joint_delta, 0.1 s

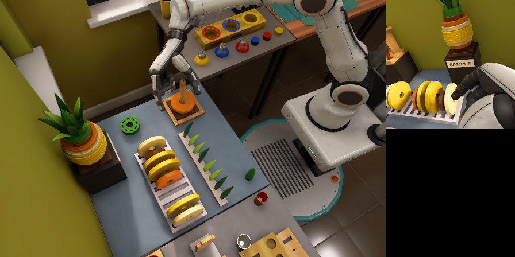R joints 45 34 88 30 93 -83, 591 -206 179, -10 75 -65, 99 9 -5, 78, tips 21 -1 177, 22 134 178, 9 62 106, -14 57 93, -31 56 84. Torso joints 461. Base. Camera 793 313 982, -22 -43 -88, -92 39 4

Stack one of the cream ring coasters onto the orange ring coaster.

R427424568524363563499t500500500i500500500m500500500r500500500l500500500 B500500500
